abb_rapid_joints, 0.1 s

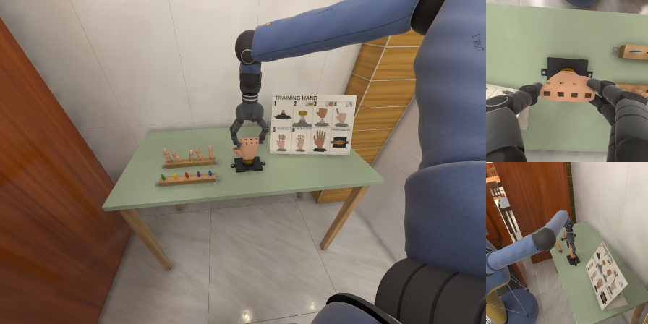R joints 127 39 -125 106 -73 24 74, 749 -264 143, -1 1 -100, 20 98 1, 79, tips 0 -54 176, 15 45 178, -15 50 178. Torso joints 495. Base. Head -18 39. Camera 137 -33 562, 73 -24 -64, -32 -95 0
MoveAbsJ [126.9,38.9,-124.7,106.3,-72.7,24.2,74.2], vmax, fine, tool0;
g_MoveTo 79.2;
Set_thumb [0.0,-53.9,175.9];
Set_index [15.2,45.2,177.6];
Set_middle [-15.2,50.5,177.5];
Set_torso [495.4];
Set_base [0.0,0.0,0.0];
Set_head [-18.5,39.3];

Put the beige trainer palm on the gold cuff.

MoveAbsJ [127.1,38.9,-124.7,106.4,-72.9,24.3,74.2], vmax, fine, tool0;
g_MoveTo 66.8;
Set_thumb [0.0,-54.9,175.9];
Set_index [15.2,46.2,177.6];
Set_middle [-15.2,51.4,177.5];
Set_base [0.1,0.0,0.0];
Set_head [-18.4,39.2];
